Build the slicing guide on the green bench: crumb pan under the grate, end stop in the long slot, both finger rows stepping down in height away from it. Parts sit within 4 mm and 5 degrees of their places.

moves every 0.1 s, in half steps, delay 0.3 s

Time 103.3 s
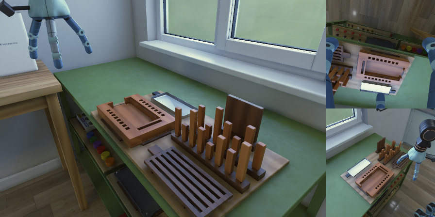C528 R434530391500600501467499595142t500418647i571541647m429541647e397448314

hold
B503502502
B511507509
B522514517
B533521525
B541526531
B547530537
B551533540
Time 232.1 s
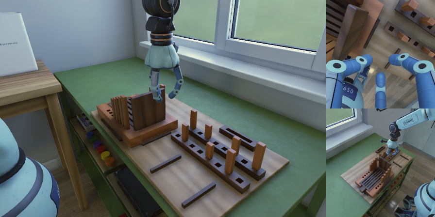C528 R503563395500600501557501418032t500476647i521512647m479512646e441449360

R589520450
R589522450
R589522448501498498500
R589522450
R589522450
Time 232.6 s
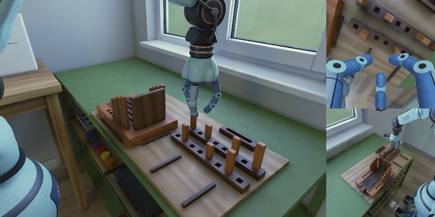C528 R528568381500600501557500418032t500476647i521512647m479512646e457457360

R586522453
R583522454500500500500
R574520458
R559520466
R536526478
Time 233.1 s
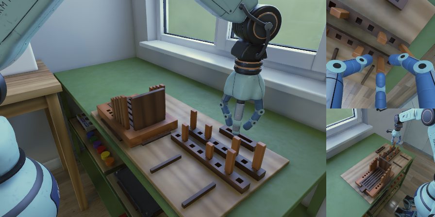C528 R552574368500600501558501419032t500476647i521512647m479512646e474470356

R516536490
R504534499
R501524503
R500514500
hold
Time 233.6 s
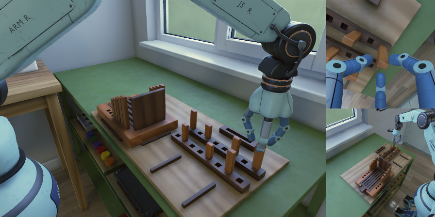C528 R563582361500600501558501419032t500476647i521512647m479512646e485482352

hold
hold
R500498500t500505500i495497500m506496501
Rm508495501
Rt500505500i495497500m504498500
Rt500505500i495497500m504498500
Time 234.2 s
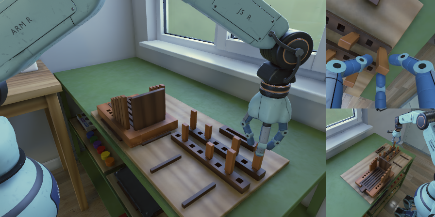C528 R563584361500600501558501419032t500476647i521512647m479512646e485484352

Rt500502500i498499499m503498499
Rt500504498i494496497m508496497
Rt500502499i497498498m503499498
Rt500504498i494497497m505497497
Ri493497498
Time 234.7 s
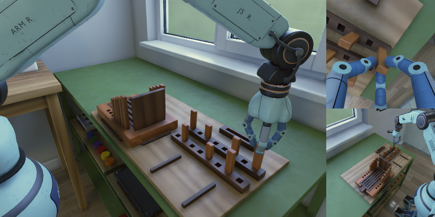C528 R563584361500600501558501419017t500483647i515508647m486508647e485484352

R500492500
R499480502t500503499i494498498m505498498
R501470511498500499500
R503466524m506499498
R502470547496500501500
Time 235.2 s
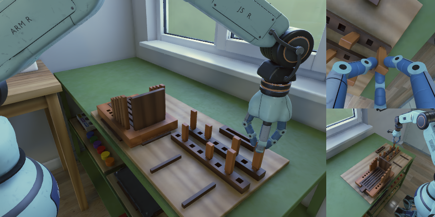C528 R563583361500600501558501419014t500485646i513507646m487506646e485483352

R502472570493500502500
R498476589493500502500
R495476599493500502500
R485480602491500501500
R473484602492502500500
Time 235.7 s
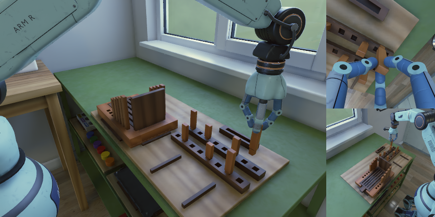C528 R564575371500600498558498419013t500485646i513507646m487506646e484483357

R455490597494500500500
R443494591493500502500
R432498584493500502500
R426498578493500502500
R424496577493500502500
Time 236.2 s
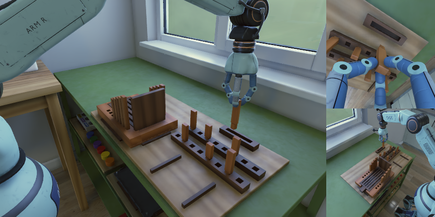C528 R555570401499599490558492419013t500485646i513507646m487507646e481485371

R426494578491500501500
R427492580491502501500
R429488581493502502500
R429486581492500504500
R429486581492500504500
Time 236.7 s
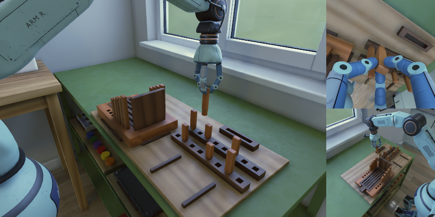C528 R535569422498598482558487419013t500485646i513507646m487507646e471481383

R429488581493500502500t500502500i493498497
R428490578493500502500
R424492577491500501500
R422498570491500501500
R416510554493500502500
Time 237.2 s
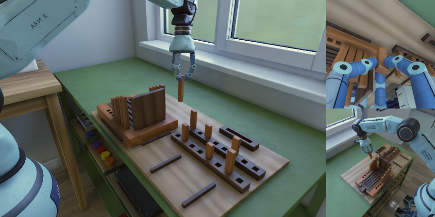C528 R515565444496597475558482420013t500485646i513507646m487507646e463484395

R416522535493502502500m506499498
R427528513495502503500
R445532496497500503500m507499497
R466530489497500501500
R481524492497500501500
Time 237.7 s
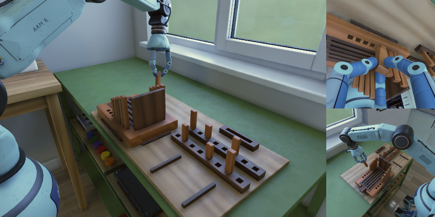C528 R495567458495595468558477422013t500485646i513507646m487507646e454488406

R493512496m506500498
R499504497m505500498
hold
Rt500501499m506499498
R501500498m507499497
